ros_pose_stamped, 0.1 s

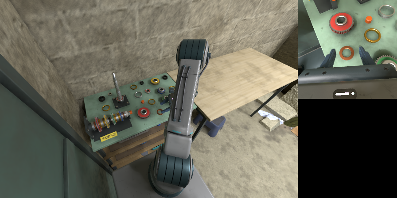R 432 -189 50, 28 65 -70, 92 -40 0, 63. Camera -6 117 747, 60 -28 -75, -42 -91 0
pose: {position: {x: 0.4316, y: -0.1894, z: 0.0503}, orientation: {x: -0.771, y: -0.507, z: -0.322, w: 0.210}}
gripper: {position: 0.0626}

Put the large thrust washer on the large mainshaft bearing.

pose: {position: {x: 0.4328, y: -0.1800, z: 0.0293}, orientation: {x: -0.774, y: -0.507, z: -0.317, w: 0.211}}
